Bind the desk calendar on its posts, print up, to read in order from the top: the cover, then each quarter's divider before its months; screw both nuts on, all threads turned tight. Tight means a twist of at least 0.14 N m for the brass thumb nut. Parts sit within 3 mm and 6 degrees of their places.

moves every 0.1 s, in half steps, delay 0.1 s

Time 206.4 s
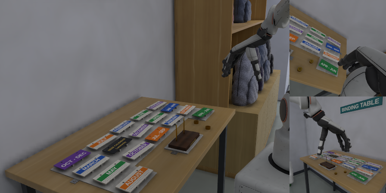C517 R607576554501600500428501569136t521485675i530648677m506649678r482650673l460647646e614487436

hold
B500495504
B498484515
B497469530
B496455542
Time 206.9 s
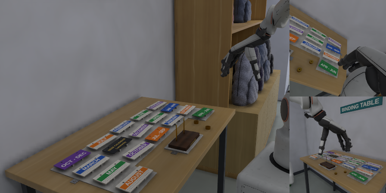C517 R606576556501600500425501567136t521484675i530648677m506649678r482650673l460647646e616487438

B497447549
R502500502 B497444553
B497447550
B496454544
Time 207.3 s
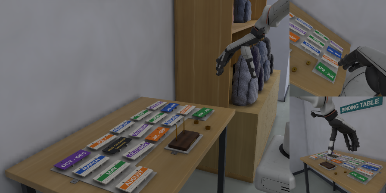C517 R604576568501600500416501555136t521484675i530648677m506649678r482650673l460647646e630487452

B497466533
B499481519
hold
hold
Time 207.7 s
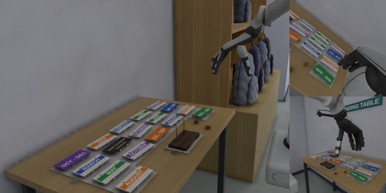C517 R602576575501600500412501547136t521484675i530648677m506649678r482650673l460647646e639487463

hold
hold
hold
hold
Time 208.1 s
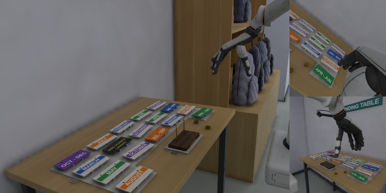C517 R601576574501600500412501548136t521484675i530648677m506649678r482650673l460647646e639487463

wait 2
Rr500499500
Ri502500500m501500500r500474501l501492504
Ri503500500m502500500r501432485l504456509
Ri503500500m503500500r503412443l509416484
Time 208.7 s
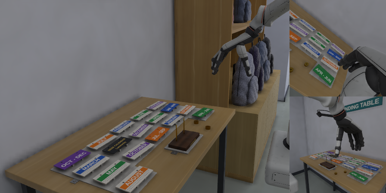C517 R601576574501600500412501548136t521485675i530648677m506649678r482644673l460646647e639487463

Rr503439428l509419444
Rr502476441l507456432
Rr501498474l502491458
Rl500502485
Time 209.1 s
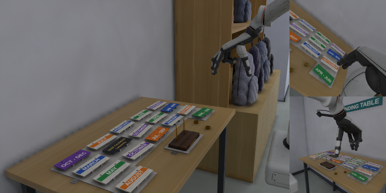C517 R601576574501600500412501548136t521484675i533648677m509649678r485557604l470553601e639487463

R498500500t500502501i500495501m500498500r500500496l500501495
R489502496t500507501i500489501m500492500
R475502493t500512502i501486501m500488500
R450506486t500514501i501489500m500488500
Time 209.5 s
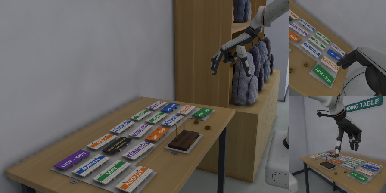C517 R600577574501600500412501548136t521486676i533642678m509647678r486557594l469555585e639487463

R424510481500498500500i500489500m500488500
R407514476i500489500m500488500
R399516474t500503498i500489500m500488500
R395516474502498502500t500508500i500489500m500488500
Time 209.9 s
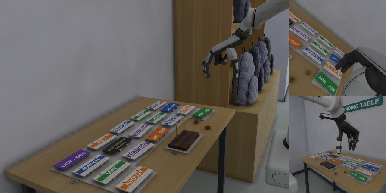C517 R586579570502600499412502547107t522501677i534627678m509630678r486557594l469555585e640487462

R395516474t500511500i500489500m500488500
R395514474t500512500i500490500m500488500
R395514474t500510500i500495500m500495500
R399514474499498504500t500510500i500497500m500495500
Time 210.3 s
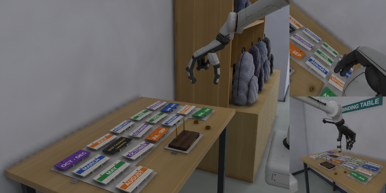C517 R563582564502600500411502546082t522511677i534613678m509615678r486557594l469555585e638487465

R395516472t500502500i500497500
R395516474501498504500t500510499i499493499m500492499r500501497l501501497
R397516474t500502500i500500499m500499500r501500500l501500500
R397514474502498502500t500507500i500499500m500498500l501500500
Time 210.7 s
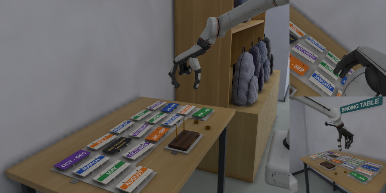C517 R540586558502600500411502545068t522519677i533608678m509609678r486557593l469556584e633488472

R399514474t500499500i501504500m500503500r500500502
R399514474499498504500
R399514474t500499500i500502500
R399516474
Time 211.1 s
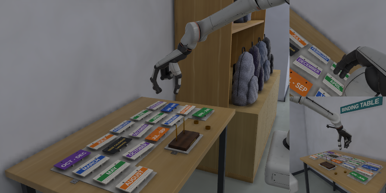C517 R518589552502600500410502544065t522523676i534609678m509610678r486557594l470555584e623490478

R401516475501498504500
R414520479
R434526485
R459528490
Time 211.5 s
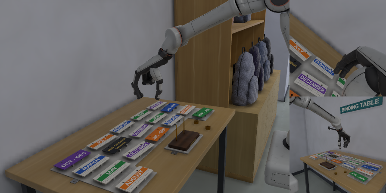C517 R497593547501600500410501543066t522523677i534610678m509610678r486557594l470556584e610494483

R483524495
R498512500
hold
R502498500
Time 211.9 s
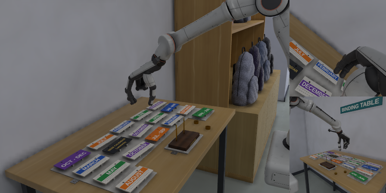C517 R491599545500600500410500543066t522523677i534610678m509610678r486557594l470556584e605497485

hold
hold
R502506500e500508502
R502520500e500522502
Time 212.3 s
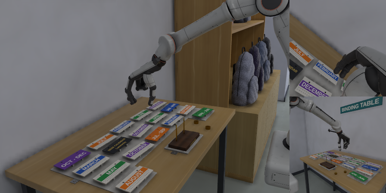C517 R491599545500600500410500543066t522523677i534610678m509610678r486557594l470556584e606496485

R502534500e500536502
R502544498e498542502
R502550498e495544503
R502546500e498542502
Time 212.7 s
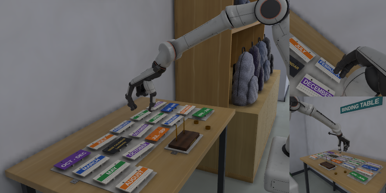C517 R491608545500600500410500543066t522523677i534610678m509610678r486557594l470556584e605503485

R502542500e498542502
R502536500e500540500
R502536498e500540500
R502534498e500540500
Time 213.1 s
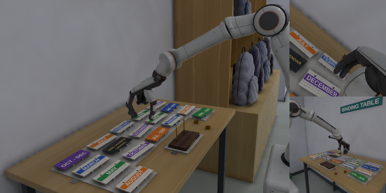C517 R491618545500600500410500543066t522523677i534610678m509610678r486557594l470556584e605514485

R502534500e500540500
R502528500e502540498
R502514500e502526498
hold
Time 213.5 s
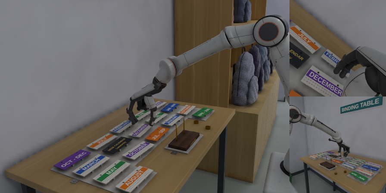C517 R491624545500600500410500543066t522523677i534610678m509610678r486557594l470556584e605521485

hold
hold
hold
hold
R502500502500498500500
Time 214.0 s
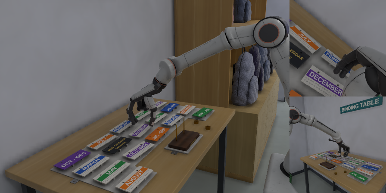C517 R491624545500600500410500543066t522523677i534610678m509610678r486557594l470556584e606522485

R503504507
R502506509500498498500
R501508504
R502508500
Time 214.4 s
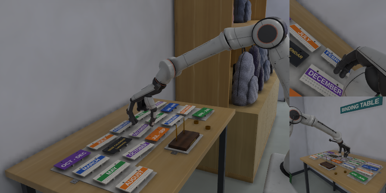C517 R491625546501600500409501542066t522523677i534610678m509610678r486557594l470556584e605523486

R502510500
R502510500
R502510498
R502510498
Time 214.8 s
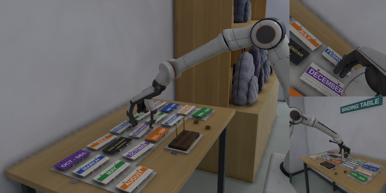C517 R491628546501600500409501541066t522523677i534610678m509610678r486557594l470556584e604523486

R502508500
R502508500
R502506500
R502506498
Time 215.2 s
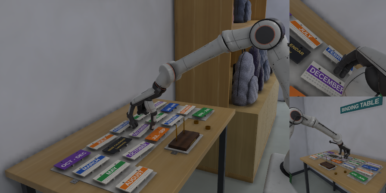C517 R491630546501600500409501541066t522523677i534610678m509610678r486557594l470556584e603523487

R502504498
R500504500
R500504500
hold
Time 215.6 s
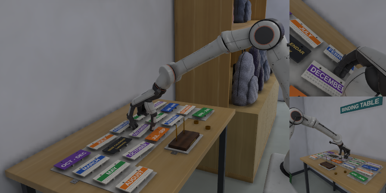C517 R491631546501600500409501541066t522523677i534610678m509610678r486557594l470556584e603524487

R502502498
hold
R502498500
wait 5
R502498498t500503500i500498500m500498500
R502496498t500505500i500495500m500496500
Rt500505500
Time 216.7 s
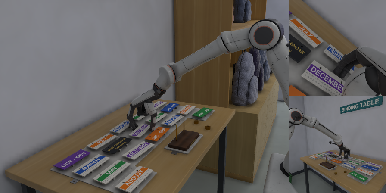C517 R491632546501600500409501541065t522523677i534610678m509610677r486557594l470556584e603524487

Rt500504500i500495500m500496500
Rt500504500i500496500m500496500
Rt500499500i500501500m500496500
Rt500501500i500499500m501500500
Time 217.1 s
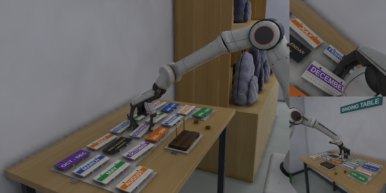C517 R491631546501600500409501541056t522528677i534605678m508605678r486557594l470556584e603524487

Rt500505499i500498500m500499500r500500498l500500498
Rt500508499i500496500m500498500r500500496l501500496
R502496498m500497499r500500496
R502486498t501507499i499495499m500496499r500500496l501501496
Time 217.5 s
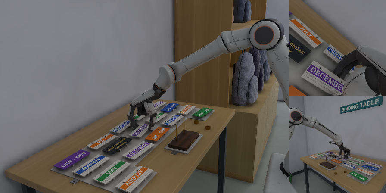C517 R491631546501600500409501541055t521529676i534605678m509605678r486557591l470556582e603524487

R502472498t501507499m500495499r500500496l501501496
R509446496r500500496
R523426488500502502500m500496499r500501496l500501497
R546428472500504502500r500501496l500501497
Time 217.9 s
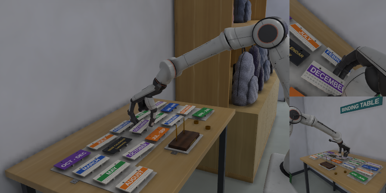C517 R492623546500600500409500542054t522529677i533604678m509604678r486557586l470557577e605522485

R567442458498504500500
R579452452498504500500r499501496l500501497
R583454451498504500500
R583464449
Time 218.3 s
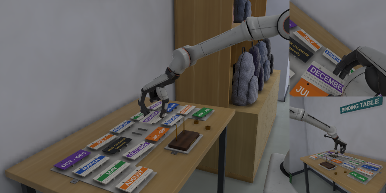C517 R507611537498600500411499545054t522529677i533604678m509604678r486558582l470558574e621515476

R586474447496504497500r500502498l500501499
R590492446496504497500
R587506448496504497500
R576514456r499502499
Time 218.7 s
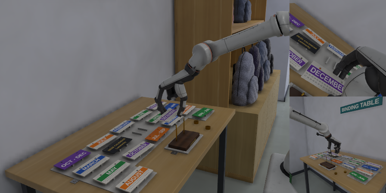C517 R526607526498600499412498548054t522529677i533604678m509604678r486560580l469559572e640513463

R560512465498502498500
R544510474
R527506485
R511502494
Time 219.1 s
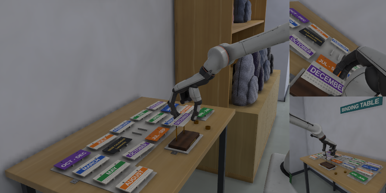C517 R537609519498600499413498549054t522529677i533604678m509604678r485561579l469559572e653514455

hold
R500500500498502500500
hold
hold
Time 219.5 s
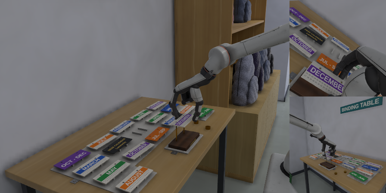C517 R538609519498600498413500550054t522529677i533604678m509604678r485561579l469559572e654514454

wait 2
R502500500500500498500
hold
R502504502502500498500
R500508500
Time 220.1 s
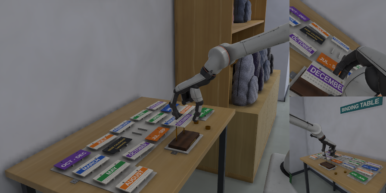C517 R538609519499600498413500550054t522529677i533604678m509604678r485561579l469559572e654514455

R500510500
R502510500
R502510500
R500510500
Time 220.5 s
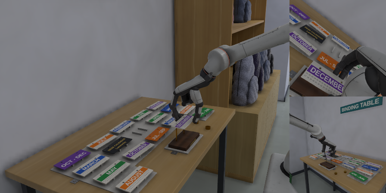C517 R538611519500600499413500550054t522529677i533604678m509604678r485561579l469559572e653514455

R500506500
hold
R502500500
hold
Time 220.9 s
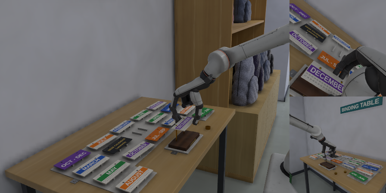C517 R538613519500600499413500550054t522529677i533604678m509604678r485561579l469559572e653514455

hold
R500504500
R500512500
R500522500
R502530500
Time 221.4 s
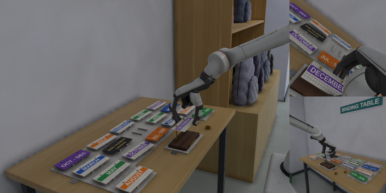C517 R538614519500600499413500550054t522529677i533604678m509604678r485561579l469559572e652514456

R502534500
R502534500
R500530500
R500524500500502500500
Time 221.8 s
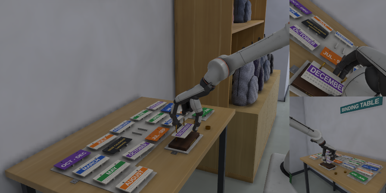C517 R538622519500600499413500550054t522529677i533604678m509604678r485561579l469559572e649514457

R500520500
R502516500500500500500
R502510500
R502506500
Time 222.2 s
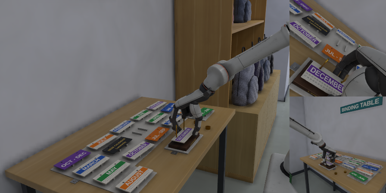C517 R538626519500600499413501550054t522529677i533604678m509604678r485561579l469559572e647513459

hold
hold
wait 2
R500500500t501506499i500497499m499497499
Rt500502500i500499500m500499500
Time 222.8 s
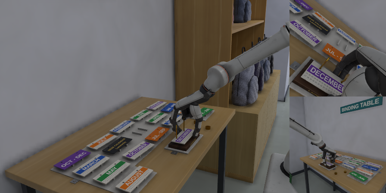C517 R538627519500600499413501550054t522529677i533604678m509604678r485561579l469559572e647513459

Rt500499500i500501500m500501500
R502494500t500499500i500502500m500502500
R502484500t500498500i500502500m500503500
R500470500t500498500i500503500m500503500
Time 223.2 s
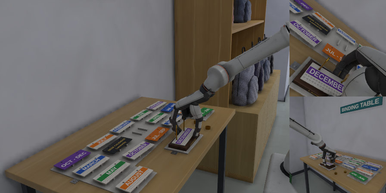C517 R538627519500600499413501550057t522527677i533605678m509605678r485561579l469559572e647513459

R500444500t500497500i500503500m500503500r500499502l500499502
R500420502r500498506l501497504
R499408516r500498505l501497508
R495414536r500498509l501499505
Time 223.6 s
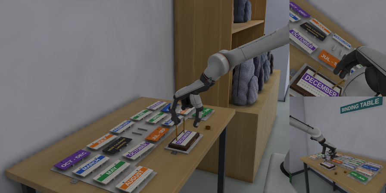C517 R538613519500600499413500550063t522524677i534609678m509609678r486559583l469557575e652514456

R487442569r500500506l501499503
R480480594498502498500r500501505l501500502
R478500606r500500503l500500502
R479502610502502500500r500500503l500500502
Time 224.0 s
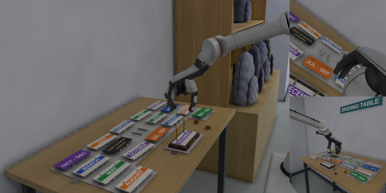C517 R534603535501600498414502551063t522524677i534609678m509609678r486559590l469556580e645513459

R481502610r500499502l500500502
R481504608r500499502l501500502
R480510606502502502500l501500502
R480512606
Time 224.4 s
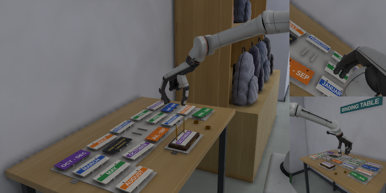C517 R529604558501600498414502551063t522524677i534609678m509609678r486557593l469556583e631514472

R480514606504502501500l501499501
R480512606504504501500
R482514606
R482514604
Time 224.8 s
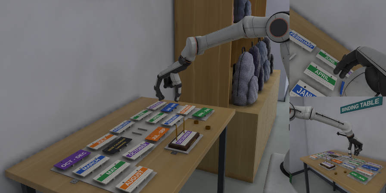C517 R524607581501600498415502552063t522524677i534609678m509609678r486557594l470555584e619519488

R480514606
R480512606504502503500
R482514606
R480514602
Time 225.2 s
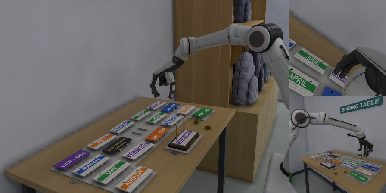C517 R519610604501600498415502553063t522524677i534609678m509609678r486557594l470555584e609529506

R481520598
R483526590504502503500
R486536575
R489544557504502501500
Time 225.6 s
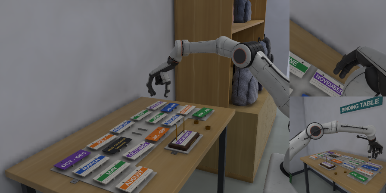C517 R514615625501600499416501554063t522524677i534609678m509609678r486557594l470555584e601547523

R493544535
R497532514502502502500
R499516504
hold
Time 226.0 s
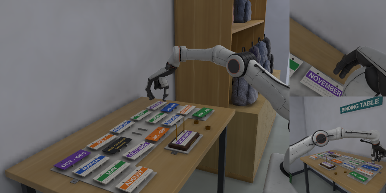C517 R513623631500600499416501554063t522524677i534609678m509609678r486557594l470555584e598558530

hold
hold
hold
hold
R501496496
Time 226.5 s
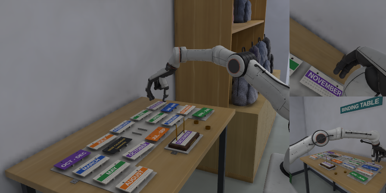C517 R513624631500600499416500554063t522524677i534609678m509609678r486557594l470555584e598558530

hold
R501496496
hold
hold
R500506498
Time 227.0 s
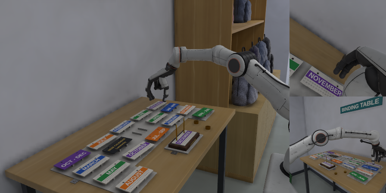C517 R513624631500600500416500554063t522524677i534609678m509609678r486557594l470555584e598558530

R500516498
R501528496
R501530496
R500524498
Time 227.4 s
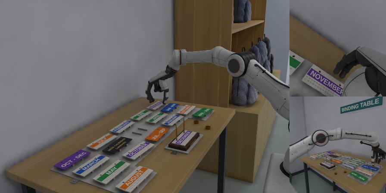C517 R513628631500600499416500554063t522524677i534609678m509609678r486557594l470555584e598558530

R500514498
hold
hold
hold
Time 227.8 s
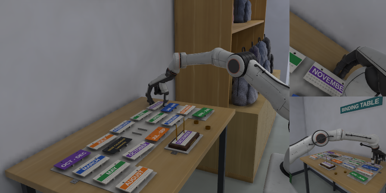C517 R513632631500600499416500554063t522524677i534609678m509609678r486557594l470555584e598558530

hold
Rt500503500i500498500m500498500
Rt500505500i500495500m500496500
Rm500496500
Rt500505500i500496500m500496500
Rt500499500i500501500m500496500
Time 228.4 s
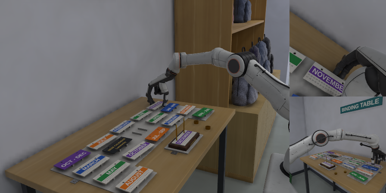C517 R513631631500600500416500554056t522527677i534605678m509606678r486557594l470555584e598558530

Rt500501500i500499500m501500500
Rt500505499i500498500m500499500r500500498l500500499
Rt500509498i500496499m500498499r500500496l501500496
R502496498t500508499r500500496
R502486498i500496499m500496499r500500496l501501496
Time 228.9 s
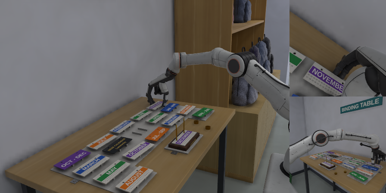C517 R513631631500600500416500554055t522529676i534604678m509605678r486557592l470555583e598558530

R501470496r500500496l501501496
R503446484r500500496
R506430469500498500500i499496500r500501496l500501497
R511440443t501507499r500501496l500501497
